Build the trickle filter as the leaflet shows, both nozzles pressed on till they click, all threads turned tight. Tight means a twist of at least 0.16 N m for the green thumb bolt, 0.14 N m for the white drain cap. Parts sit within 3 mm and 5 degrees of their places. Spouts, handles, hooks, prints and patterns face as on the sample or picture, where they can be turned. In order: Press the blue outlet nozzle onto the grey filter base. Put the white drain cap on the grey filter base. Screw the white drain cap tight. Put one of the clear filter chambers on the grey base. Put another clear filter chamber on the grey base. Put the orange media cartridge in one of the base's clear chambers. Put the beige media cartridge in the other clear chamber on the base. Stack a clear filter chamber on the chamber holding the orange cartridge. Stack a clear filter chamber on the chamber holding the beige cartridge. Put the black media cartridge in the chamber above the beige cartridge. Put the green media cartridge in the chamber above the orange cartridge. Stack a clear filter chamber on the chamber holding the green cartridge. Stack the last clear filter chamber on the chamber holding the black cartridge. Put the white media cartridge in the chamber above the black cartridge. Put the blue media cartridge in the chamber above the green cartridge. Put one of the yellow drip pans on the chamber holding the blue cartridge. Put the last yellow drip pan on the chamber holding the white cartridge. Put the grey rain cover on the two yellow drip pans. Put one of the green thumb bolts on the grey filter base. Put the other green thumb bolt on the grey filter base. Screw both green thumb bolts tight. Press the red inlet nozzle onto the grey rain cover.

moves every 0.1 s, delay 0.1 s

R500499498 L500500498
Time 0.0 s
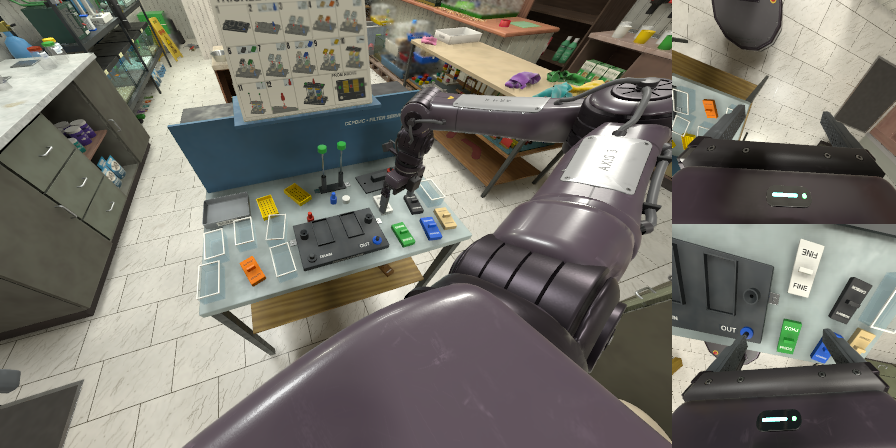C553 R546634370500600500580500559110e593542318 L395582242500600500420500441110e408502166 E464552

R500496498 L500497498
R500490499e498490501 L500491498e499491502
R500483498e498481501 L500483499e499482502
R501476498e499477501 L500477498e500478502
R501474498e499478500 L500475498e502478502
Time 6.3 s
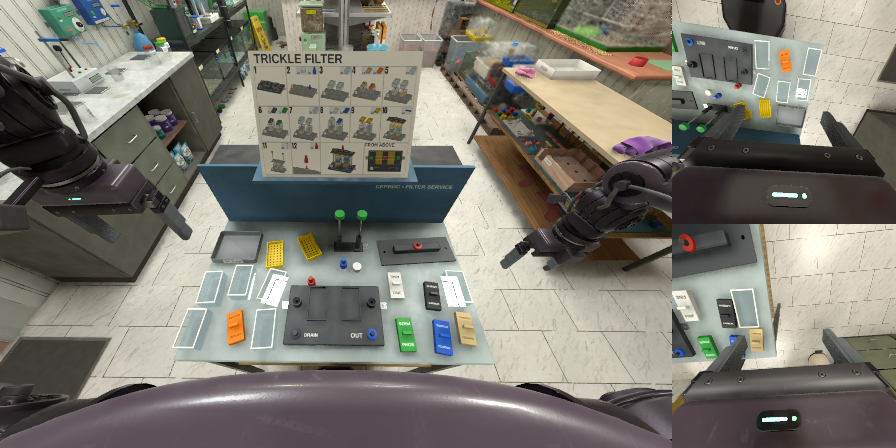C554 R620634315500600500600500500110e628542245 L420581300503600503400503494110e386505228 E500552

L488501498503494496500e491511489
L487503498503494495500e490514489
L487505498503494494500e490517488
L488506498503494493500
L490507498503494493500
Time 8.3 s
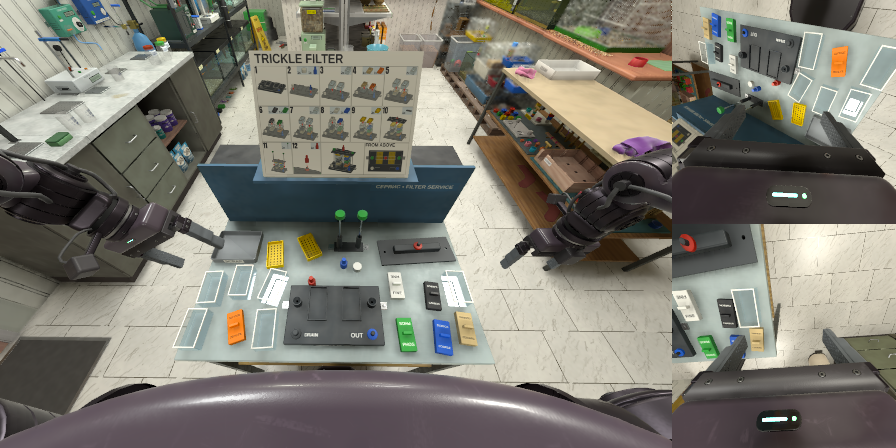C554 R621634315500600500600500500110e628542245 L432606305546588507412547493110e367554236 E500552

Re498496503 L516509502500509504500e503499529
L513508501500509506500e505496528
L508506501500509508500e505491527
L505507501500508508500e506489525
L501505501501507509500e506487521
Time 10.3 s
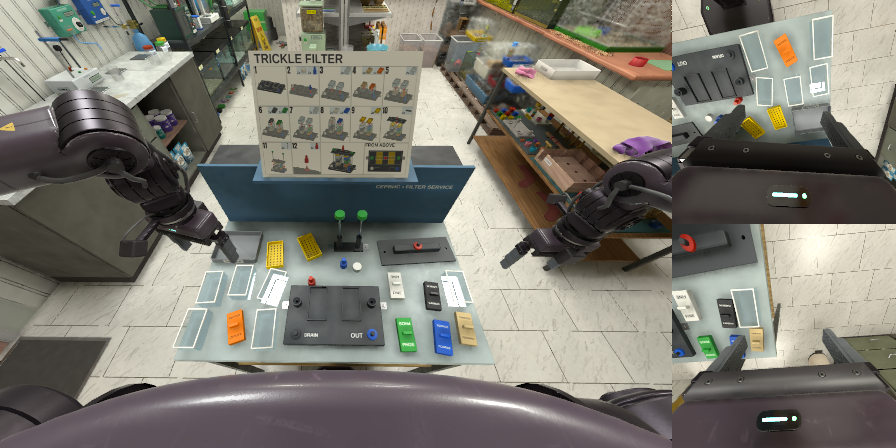C554 R620634315500600500600500500110e628542245 L429613310500600500403500525110e376533260 E500552

hold
hold
L498499498
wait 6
R499499497500501500500
R499499496500501501500e500498499
R499498495501501501500e500499498
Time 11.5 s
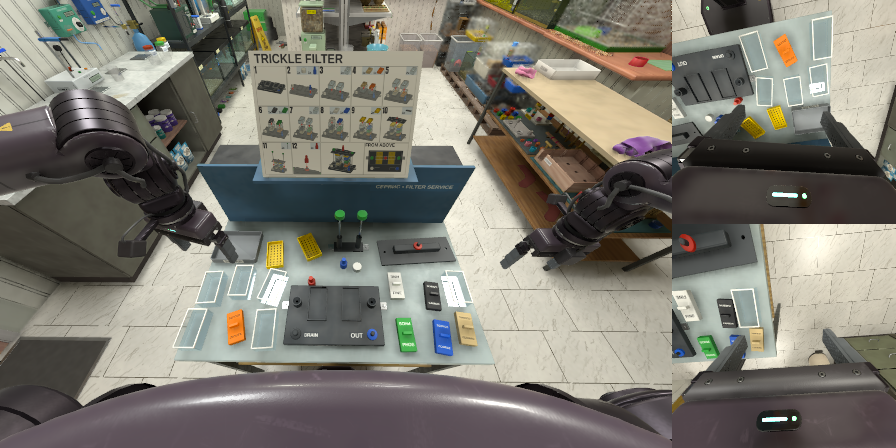C554 R620634314500600500600500500110e628543244 L428612310500600500403500525110e376534260 E500552

R498498495501502501500e500499498
R497499495500502502500e500499499 L500500498
R497499494500502502500e500499498
R496500494501503502500e500500497
R495500494501503502500e501503495
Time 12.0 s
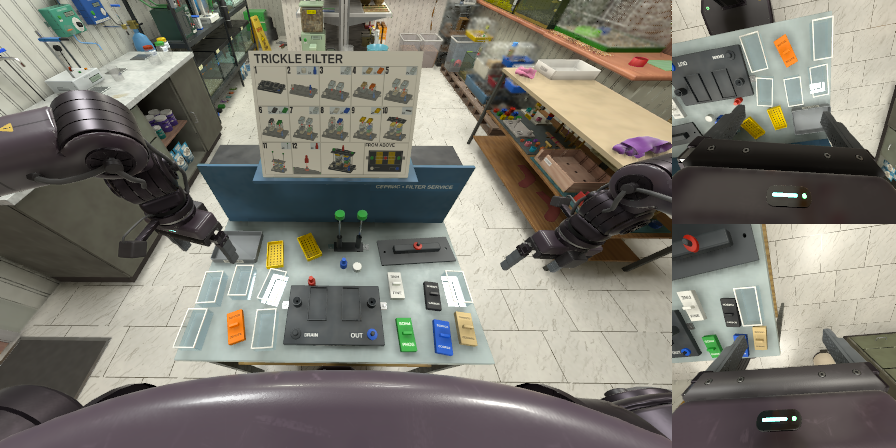C554 R619634312496600500600504496110e628544241 L428613310500600500403500525110e376534260 E500552

R494500493500502503500e501503496
R492500493500502504500e501504496
R490500494501502504500e501503494
R488500495501502504500e501505495
R487501495500502504500e502509495
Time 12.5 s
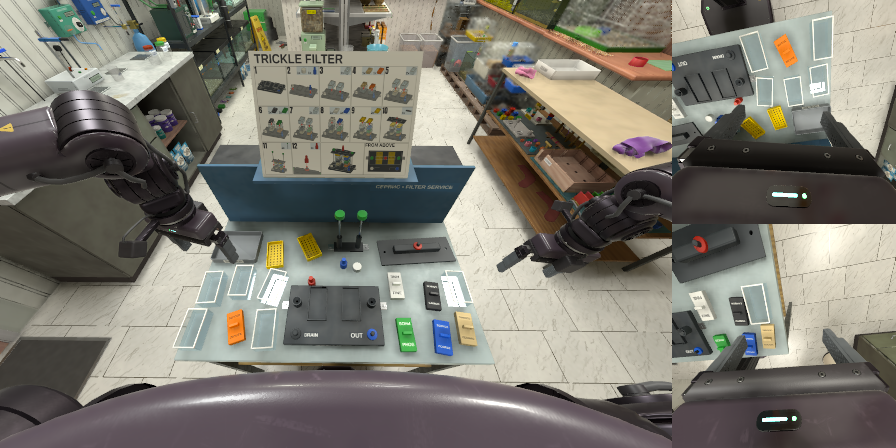C554 R615635311490599502599510492110e629546238 L428613310500600500403500525110e376534260 E500552

R484502495500501504500e502511496
R482501496501501505500e501512497
R480500497501501505500e501514498
R477501499501500505500
R476501500500499505500
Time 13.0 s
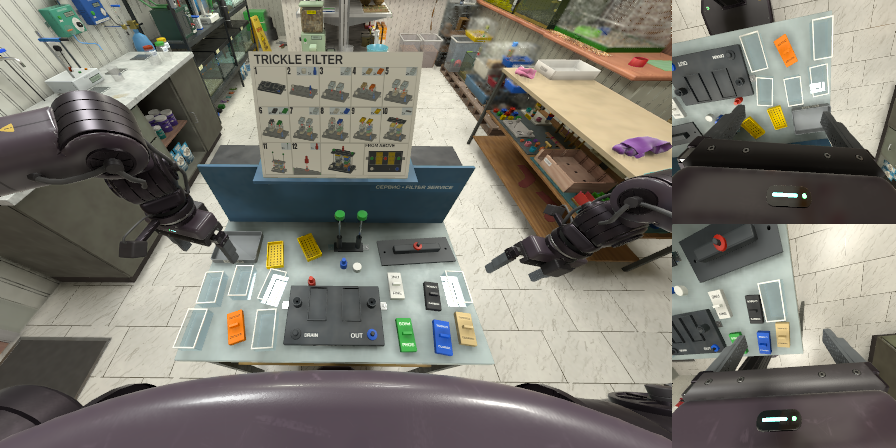C554 R606636310481598503598519490110e630551237 L428613310500600500403500525110e376534260 E500552

R475499501500499506500
R473498502501498506500
R472497502501497505500e500517507
R471496502500497504500e499517509
R471495503500496504500e499512512
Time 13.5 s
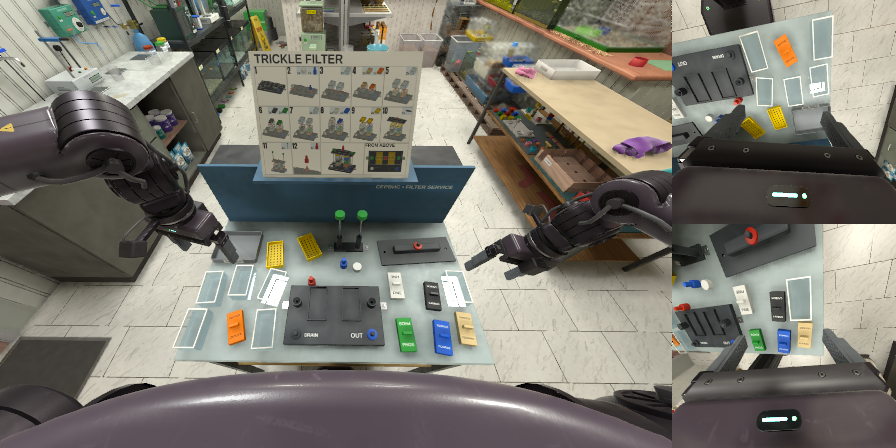C554 R591636311471596503595529493110e629559239 L428613310500600500403500526110e376534260 E500552

R471494503501495504500e499508513
R472493503501495503500e499505514
R472492502500495502500e498503516 L499499499
R474490502500494502500e497503517
R476490501501494501500e497503517
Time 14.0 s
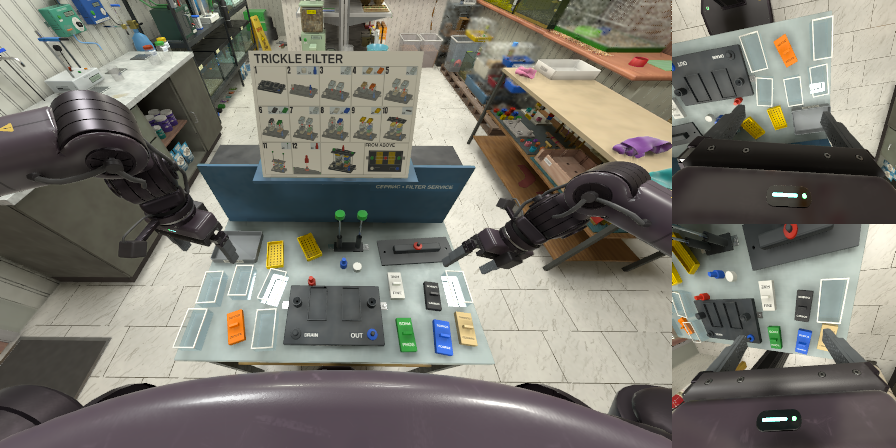C554 R576633313466594500594534503110e628560246 L428613310500600500403500526110e376534260 E500552

R477490500501494500500e497499517
R480490500501494499500e497495517
R483489500501494498500e496495516
R485490499500494497500e496492517
R488490498500495496500e496488517
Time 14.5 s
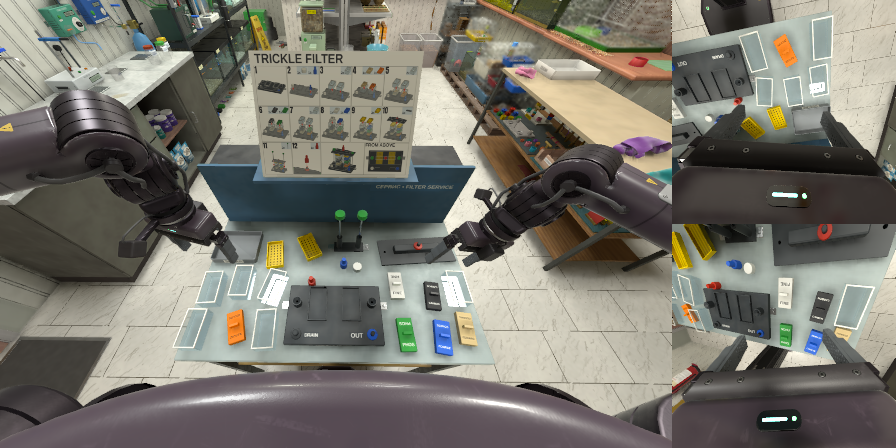C554 R565627314467595497593533514110e627558254 L428613310500600500403500525110e376534260 E500552

R490489498501495496500e496489514
R493490497501495496500e496489512
R496491497501496495500e496487511
R498491498501497495500e494485511
R500491498501497495500e495485509
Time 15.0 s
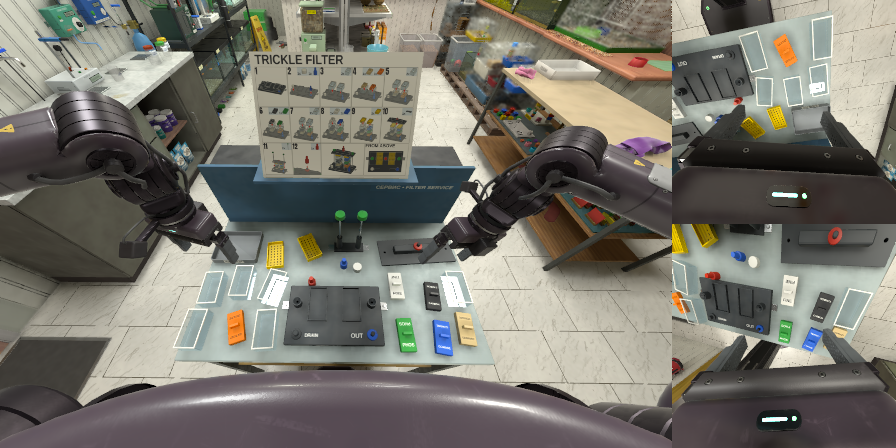C554 R561623313476597496594524523110e625551260 L428613310500600500403500525110e376534260 E500552

R502491497501497494500e496484507
R503491497501498494500e496484506
R504491497501499494500e496485505
R505492497501499495500e496486504
R506493498501499495500e496485503
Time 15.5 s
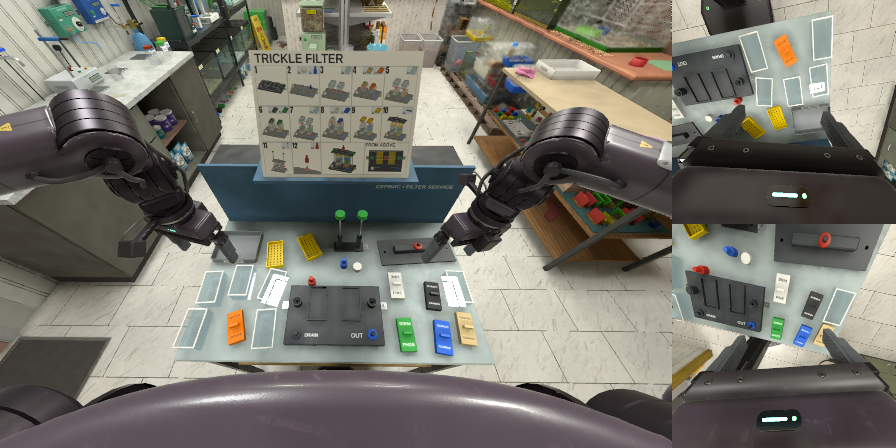C554 R563617312487599497596513527110e623542262 L428612310500600500403500525110e376533260 E500552

R507493498501500495500e496485502
R507494498501500495500e496490503
R506494498501500496500e497489501
R506495498501500496500e497490501
R505495498501500497500e497492501
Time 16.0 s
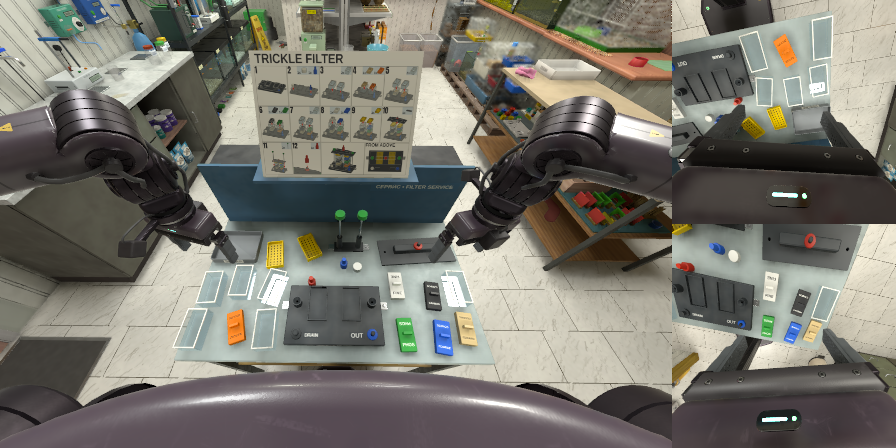C554 R566614312496600499596504527110e622536262 L428613310500600500403500525110e376534260 E500552

R505496497500500498500e497493501
R504496498500501498500e498493501
R503497498e498495501
R502498499500500499500
hold
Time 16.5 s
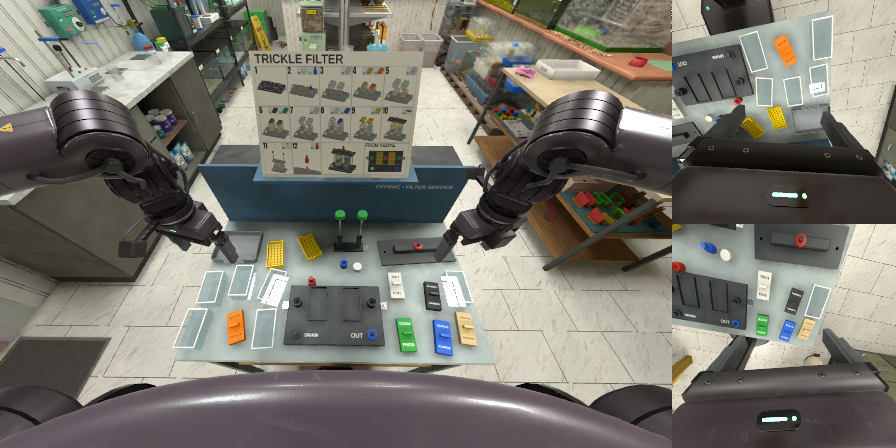C554 R568613311499600500596501526110e621534261 L428613310500600500403500525110e376534260 E500552

hold
hold
hold
R500499497
hold
R500499498
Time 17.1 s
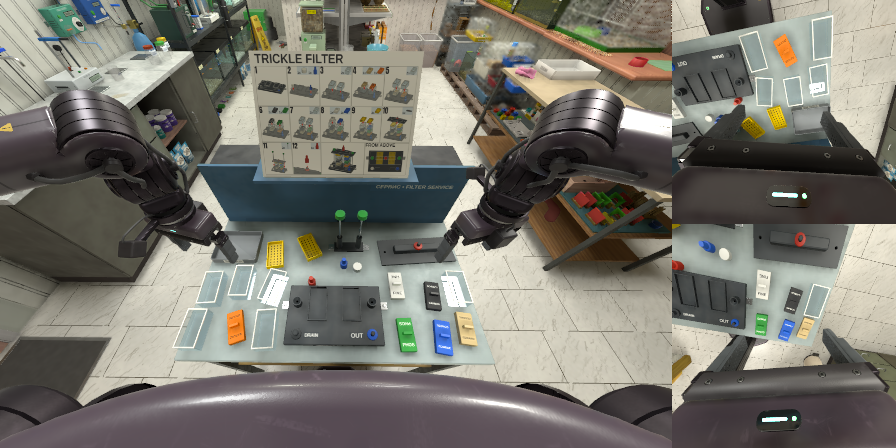C554 R569613311500600499596500527110e621534261 L428613310500600500403500525110e376534260 E500552

hold
hold
R499503500501496500460 L508505502500500500460e507492509
R497508501501492500460 L517511505500500500460e514486518
R496514502500488500460 L527517510501500500460e520487528
R496517504500484500460 L535522513
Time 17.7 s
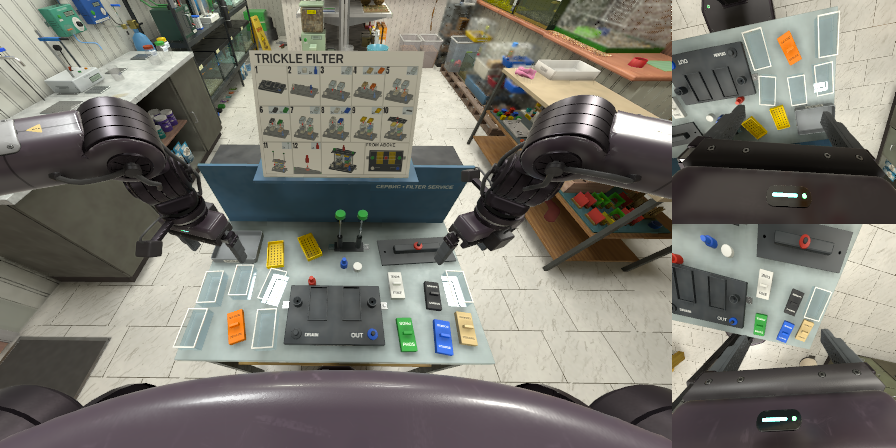C554 R567616312500600500593500537090e621534263 L435617313500600500403500525108e381529267 E500552

R495518504500482500460 L539525514500500500460
R494519503500482500500 L540525515500500500460
R494519503500482500500 L540525515501500500460
R494518503501482500500 L539525514501500499468
R493518503501482500500e492499513 L539525514
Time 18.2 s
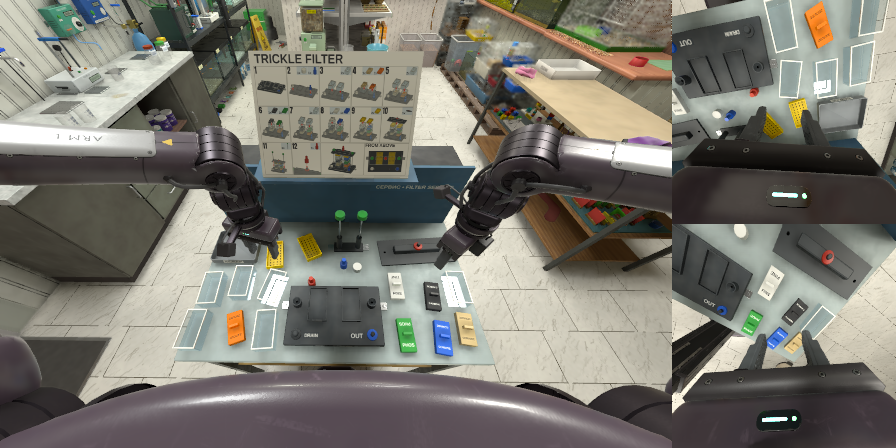C554 R564627314500600500575500567050e617535268 L457632321500600500403500525035e399531288 E500552

R493518503500482500500 L539525514
R494518503500482500500 L539526514
R494519503501482500500 L539526515
R493519503501482500500e493512514 L539525515501501500500
R493518504500482500500e494514514 L539525515
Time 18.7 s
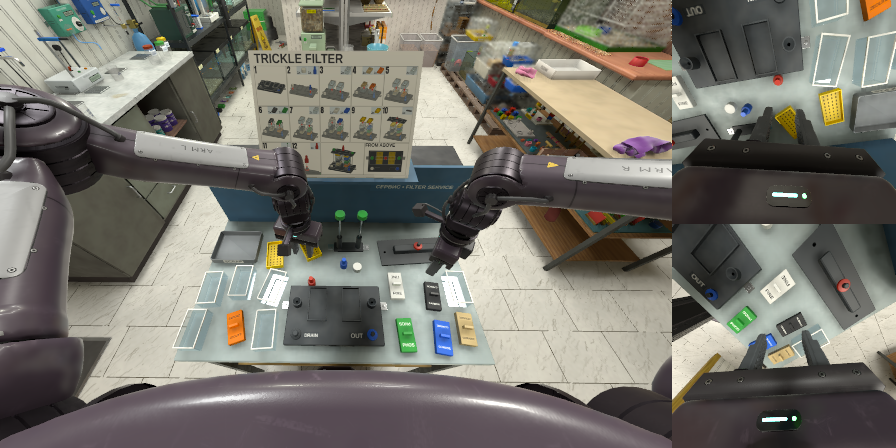C554 R561638316500600500547500588050e614537275 L479646330500600500403500526032e421541302 E500552

R494518503500482500500e494515513 L539525515
R493518503500482500500e494513512 L538525514
R492519503500482500500 L536523513
R492518504501482500500e492512512 L532521512
R493518504501482500500e494514510 L523519509
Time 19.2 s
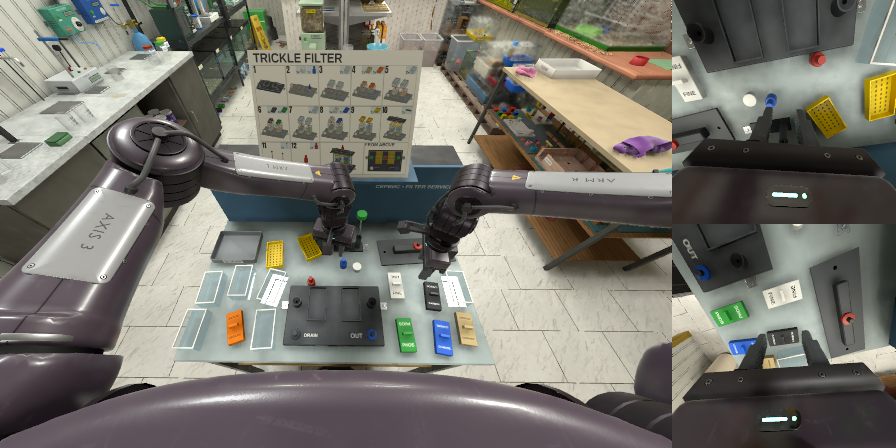C554 R557649319500600500513500599050e610544281 L500660339500600500403500526032e444553306 E500552

R493518503500482500500e492512511 L515518505
R493518503500482500500e490512512 L507513502
R493519503500482500500e492516510 L501509500
R492519504501482500500e491515510
R493518504501482500500
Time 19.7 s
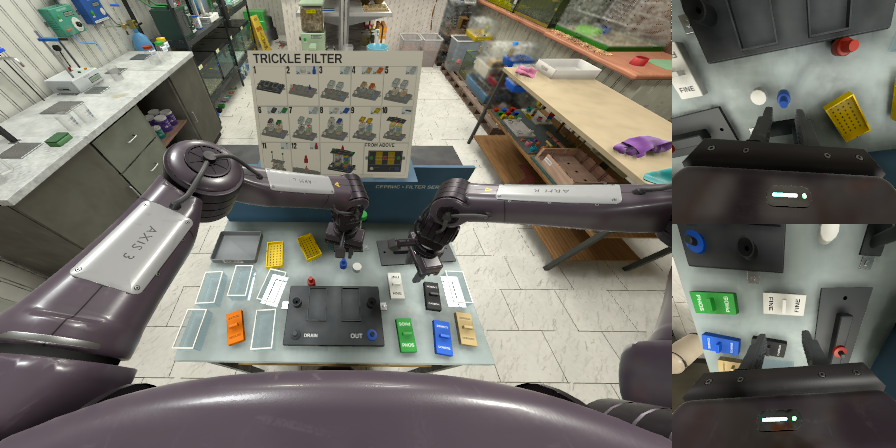C554 R554660322500600500478500598050e606551286 L505667340500600500404500526032e450558306 E500552

R495517502500483500500
R495516502500485500500
R496514501501487500500e493510507
R498511500501490500500e497513502 Le503502500
R499508499500494500500e497511502
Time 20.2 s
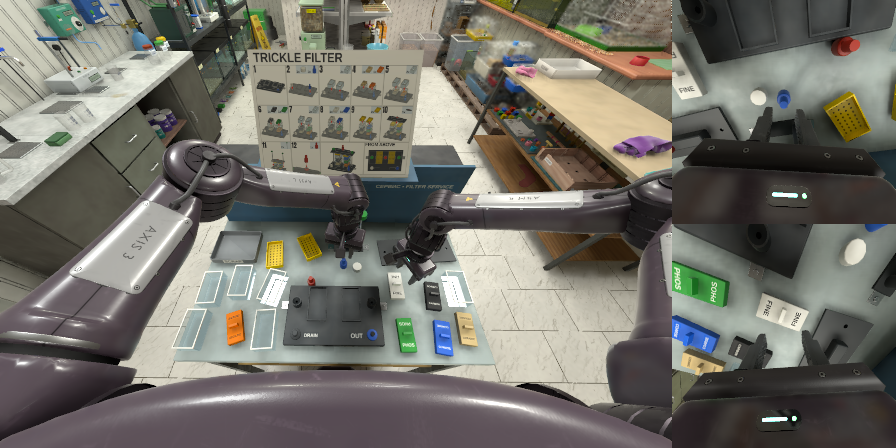C554 R552668323500600501453500588050e603556289 L505667340500600500403500526032e450558306 E500552

R499505499500497500500
R499503499
hold
hold
hold
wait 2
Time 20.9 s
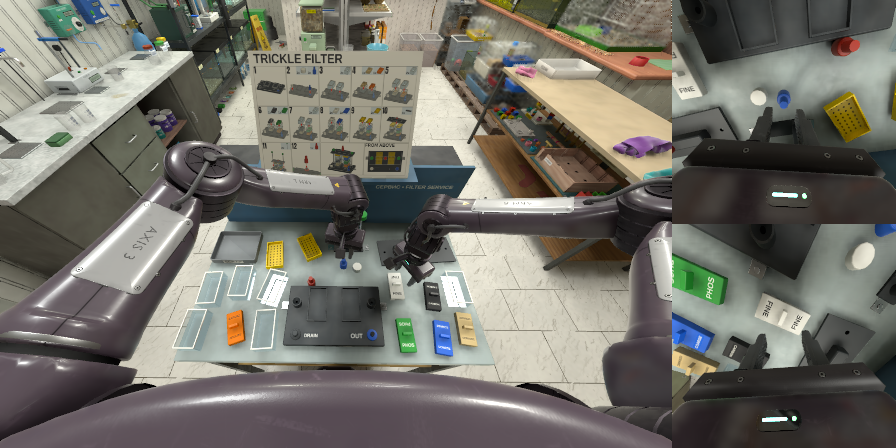C554 R552670323500600500451500587050e602558290 L505667340500600500403500526032e450558306 E500552

hold
R498498499
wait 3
L499510498e503514499
L499520497e504524498
L498524497
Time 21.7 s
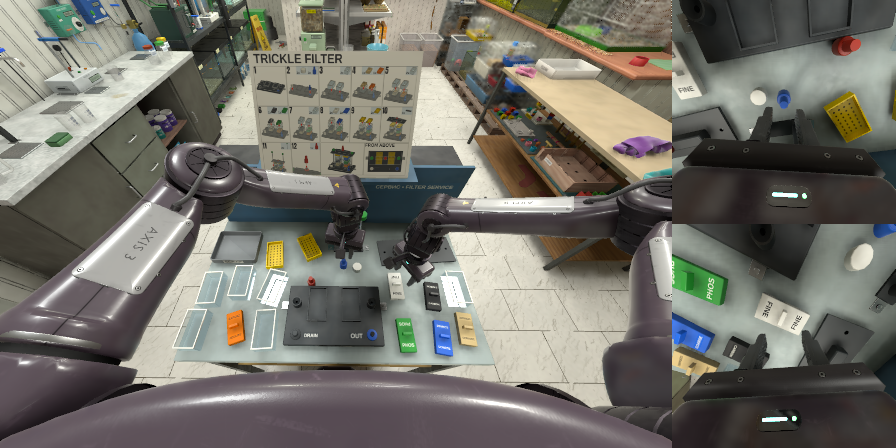C554 R551670323500600500451500587050e602558290 L505670340500600500403500526032e451563306 E500552

L498521498
L499516498
L499510499
L499505499500500500500
hold
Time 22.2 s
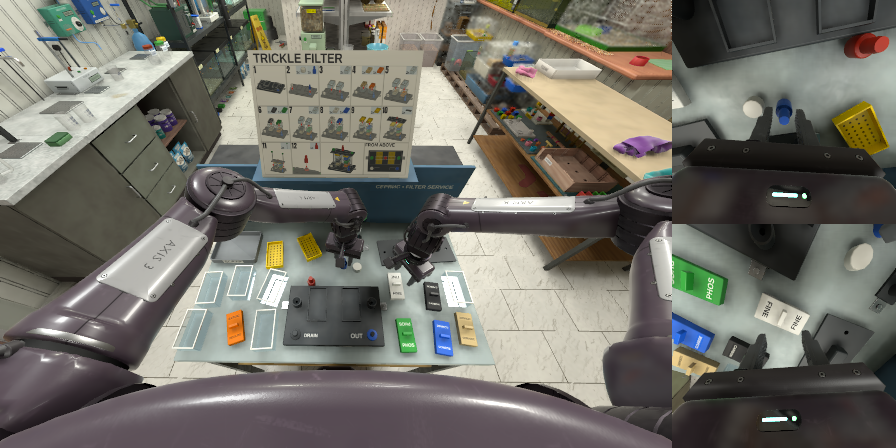C554 R551670323500600500451500587050e602558290 L504679340500600500403500526032e453569304 E500552

hold
L498499498500500500468
hold
hold
L499499499
hold
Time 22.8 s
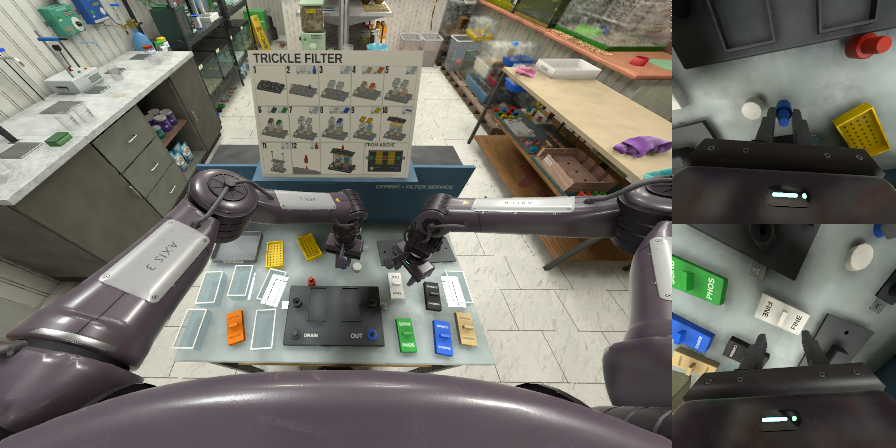C554 R551670323500600500451500587050e602558290 L504680340500600500403500526015e453569304 E500552

hold
L499498498
L499489498500502500500
L500480496500504500500
R499499499 L503477485500507500500
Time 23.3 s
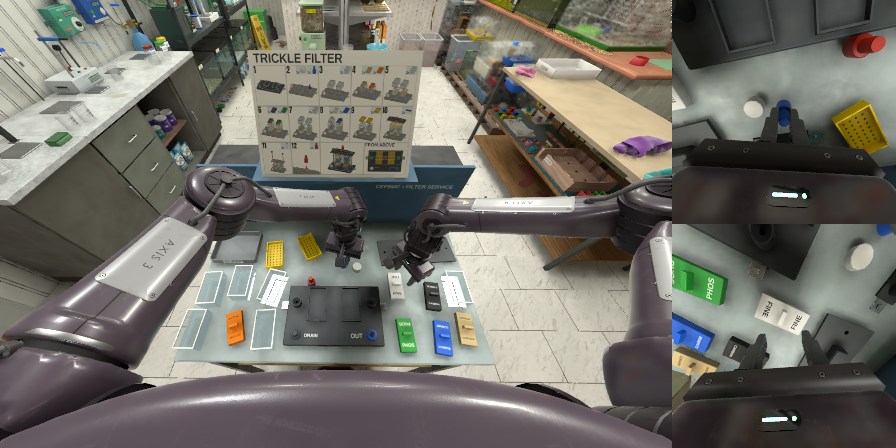C554 R551670323500600500451500587050e602558290 L505675339500600500404500529014e451566305 E500552

L507477473500511500500
L510476464500513500500e496480502
L513476459500514500500
L513477457499515500500
R498499500 L513478457499516500500
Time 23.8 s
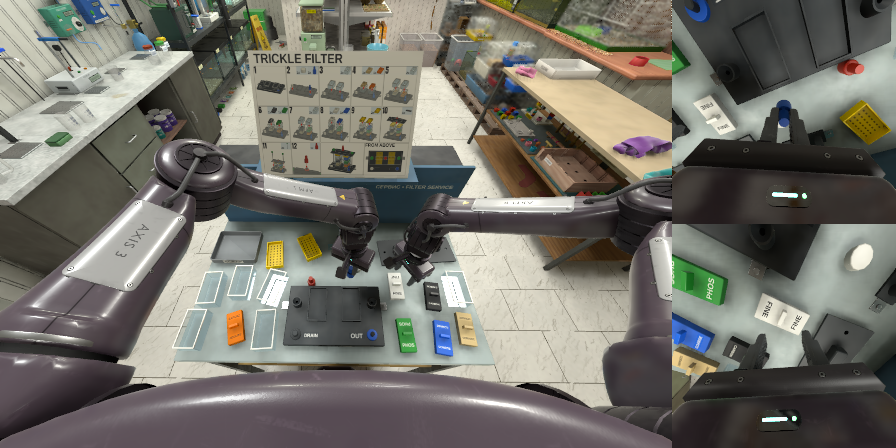C554 R551670323500600500451500587050e602558290 L511663321500600500415500552014e448556306 E500552

R491499503500498500500 L513482455500516500500e508488499
R482500506500496500500 L514487454500516500500e514490498
R472500510500494500500 L514493453499517500500e518496497
R464499513500493500500 L514499453499516500500e519502497
R460499516500492499500 L513505456500515499500e521504496
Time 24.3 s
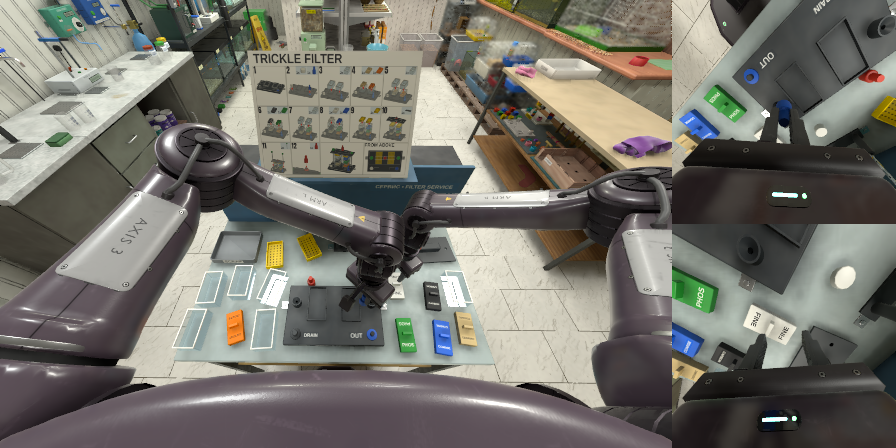C554 R540670328500600500443500582050e593559297 L519657296500600500435500576014e456552305 E500552

R459499516500491499500 L511509461500514499500e522508494
R460499514500492500500 L508512472500511500500
R466499512500493500500 L505515482500508500500
R473499511501494500500 L503512492500505500500e501520499
R478500508501495500500 L500509497
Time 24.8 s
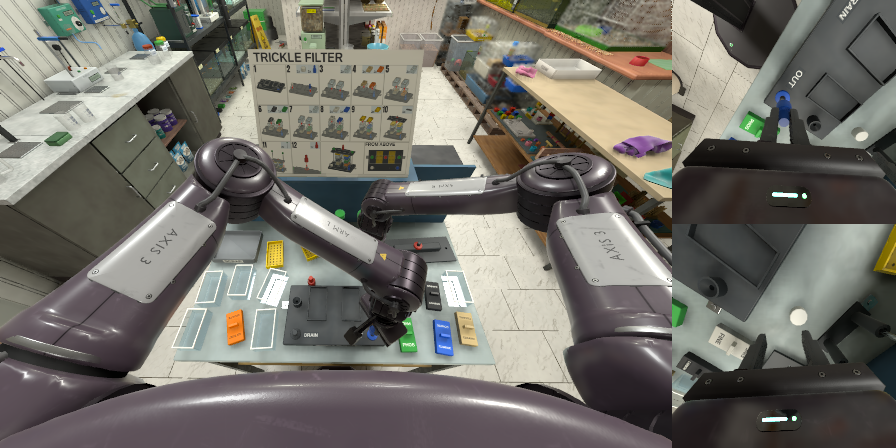C554 R521670336501600500432500573050e574561304 L524664283500600500450500587014e464559303 E500552

R485499505500497500500
R491499502 L499501499
R496499500
hold
L499499499
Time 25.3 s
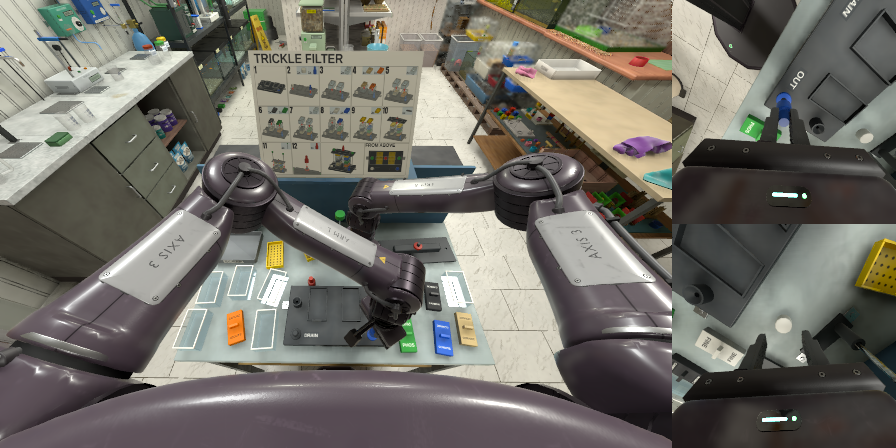C554 R517670338501600500430500571050e570562305 L524665282500600500451500587014e464561303 E500552

hold
hold
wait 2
L499503499501500499500
L499507499501500498500e493511501
L499509499501500498500e491515501
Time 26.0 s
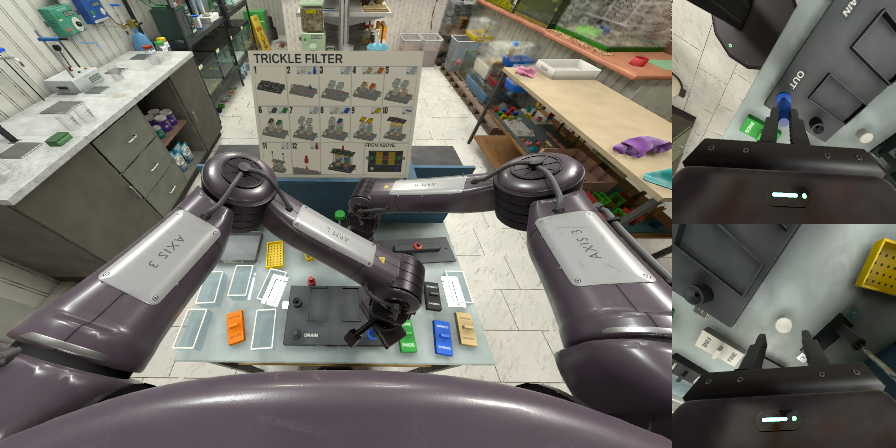C554 R517670338500600500430500571050e570562305 L524666283501600501451500587014e462563303 E500552

R499499499500499500500 L499508500e494513500
L499507499
L499506499
hold
L499501499
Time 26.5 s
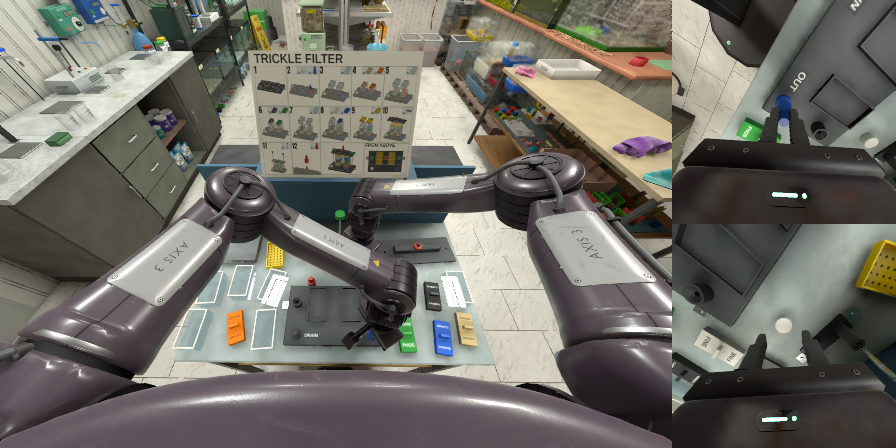C554 R517670338500600500429500571050e570562305 L524670283502600501450500587014e461567303 E500552

hold
hold
L499505499
L499508499
L499510500
R499501499 L499511499
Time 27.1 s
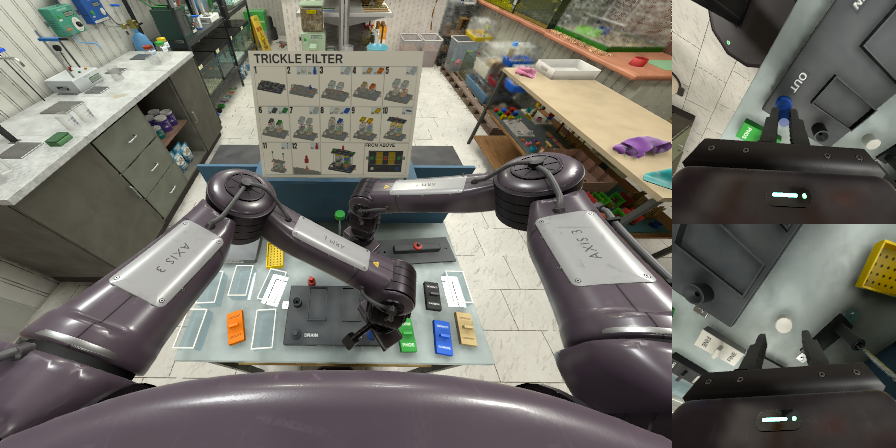C554 R517670338500600500429500571050e570562305 L524672283502600501451500587014e462568303 E500552

R499508499 L499513499
R500516499 L499515500
R501521500500501500500
R500523500
R500521500501500501500 L498508499
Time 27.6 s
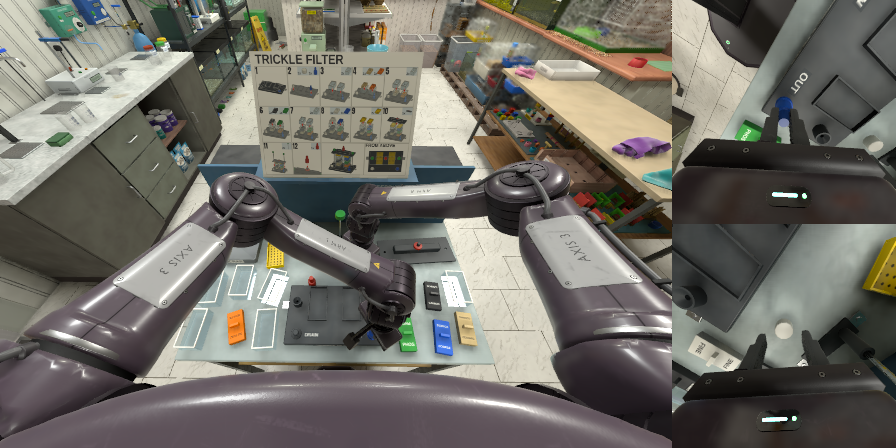C554 R517678338500600500430500571050e568568306 L525673283502600501450500587014e462569303 E500552

R500517500 L498504499
R501511499 L498501499
R499506499 L498498499
L498497499
R499500498
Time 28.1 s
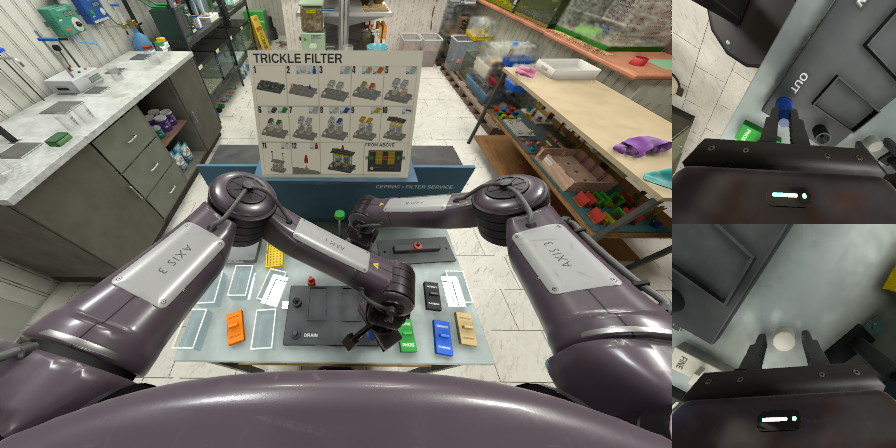C554 R516685338499600500430499571050e566571304 L524673283502600501450500587014e461569302 E500552

R499499498
hold
hold
hold
L499499499
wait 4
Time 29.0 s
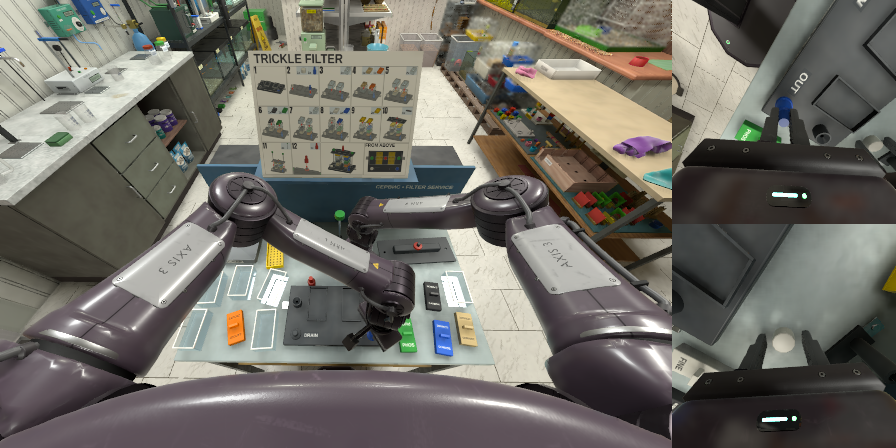C554 R516686338499600500430499571050e566571304 L524673283502600501450500587014e462569303 E500552

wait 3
R499499499500500499460 L499499499500500500515
R499499499500500499460
R499499499500500500460
hold
R500499499500500500464
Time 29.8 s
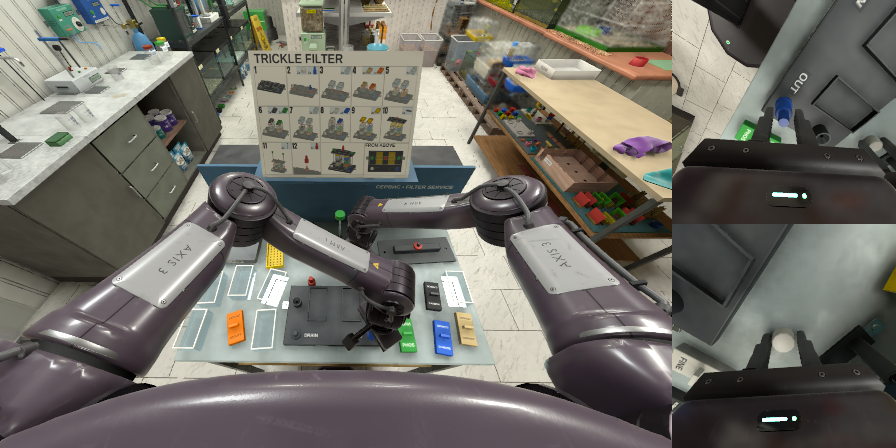C554 R517686338500600500430500571031e566571304 L524673283502600501450500587029e462569303 E500552

hold
L499497499
L499486499
L497477500500501500500
L492476501500506500500
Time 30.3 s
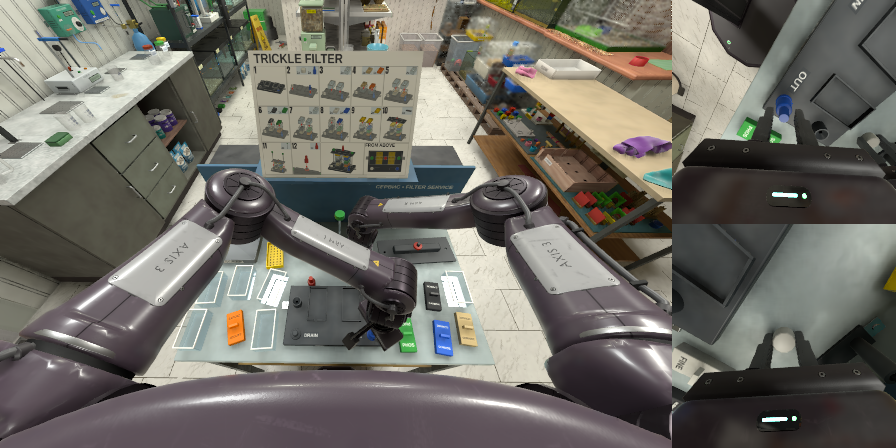C554 R517686338500600500430500571031e566571304 L524667283502600501451500587029e460566303 E500552

L485481502500510500540
L473490506500514500540
L462497509500518500540e467485506
L457500510501519500540e465484504
L457500510501518500539e463485502
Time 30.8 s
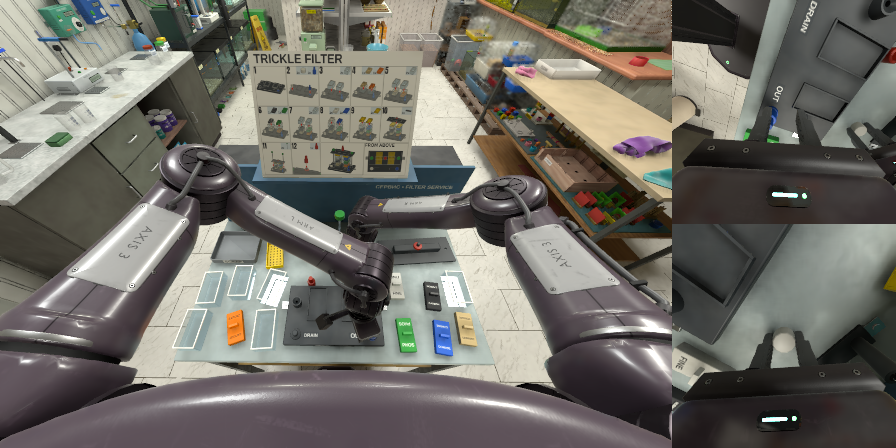C554 R517686338500600500430500571031e566571304 L508663287502600501478499597049e446558306 E500552

L457500510500518501500
L458500510500518501500
L459500510500519500500
R500497498 L458500510500519500500
R500488497500499500500 L458500510500518501500e461493490
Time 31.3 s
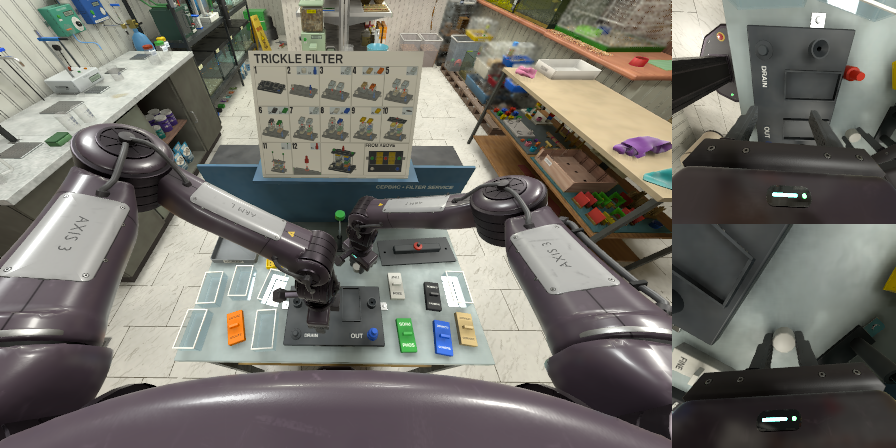C554 R517685337500600500430500571031e567571304 L485663293502600501513499599074e425551304 E500552

R500479494500497500500 L458500510500518501500e456500486
R499476480500493500500 L459500509500519500500e454505482
R497477465500490500500 L459500510501519500500e454507478
R492478456500488500500 L458500510501519501500e456509475
R485478454500487500500 L458500510500519501500e460508473
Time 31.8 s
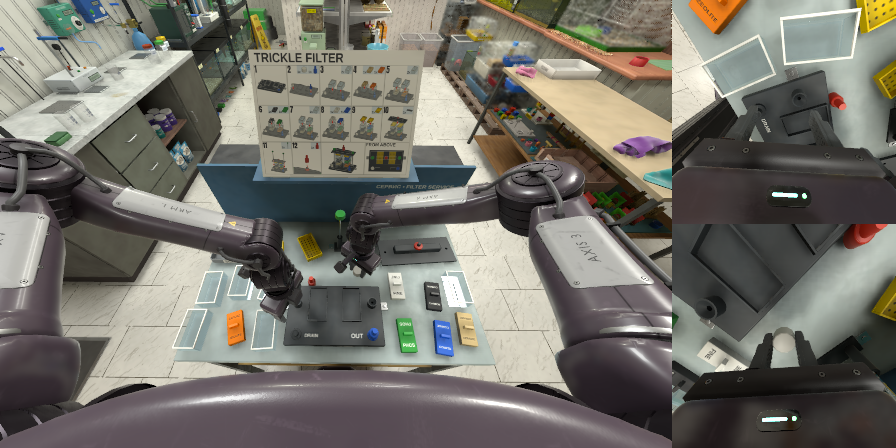C554 R515674324500600501420499560031e574563304 L462663299502600501547499588074e400553293 E500552

R475480456500487500500 L458500510500519500500e462507470
R468483460499487500500 L458501510500519500500e466507470
R462484464499487500500 L459500511501519500500e473501472
R459485467500488500500 L459500511501518501500e477502472
R458485468500488500500 L460500510500518501500e481504473
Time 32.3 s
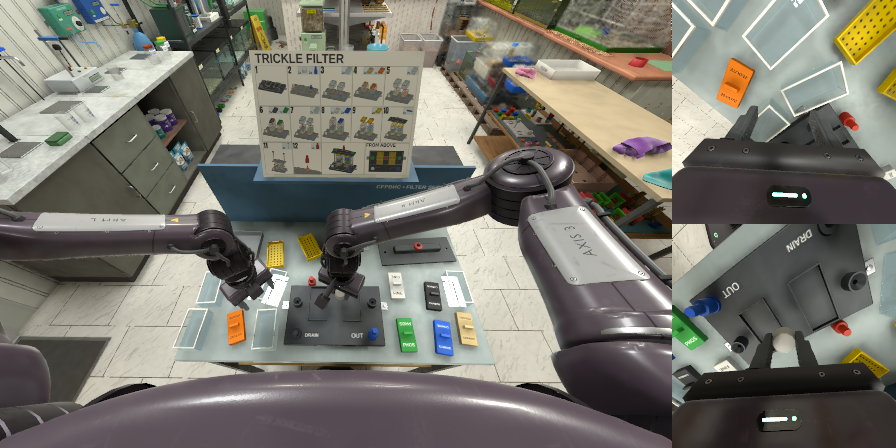C554 R497664303500600500408499539031e562560307 L439663305501600501574498567074e382555276 E500552

R458486468500488500500 L460500509500519501500e484503475
R458486468500488500500 L460499510500519500500e486502476
R460491468499487500500 L460499511500519500500
R465503472499486500500 L460499511501519501500
R472516478500486500500 L460500510501519501500
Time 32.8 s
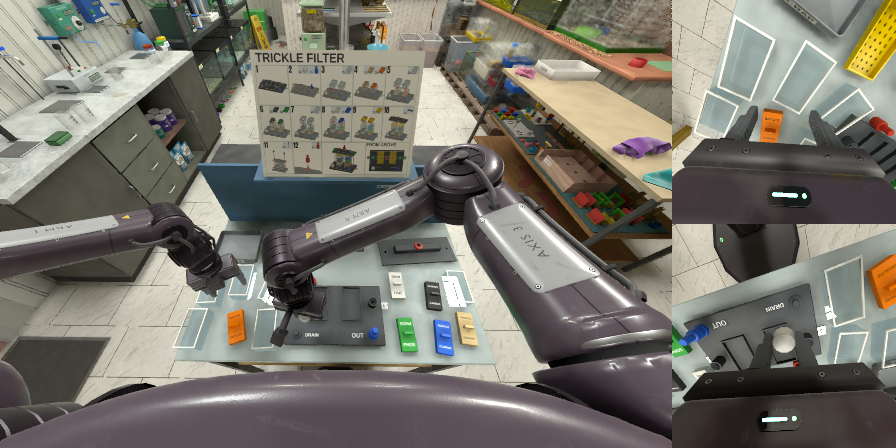C554 R475659287500600499401501515031e539560306 L416663311501600500593499536074e375555263 E500552

R484524487500488501500 L462500510500518500500
R494526493500491501500 L466500509500516500500
R499520498500495501500 L476503506500514501500
R501511499 L486507503500511501500
R502504499e501507499 L495508501500506501500
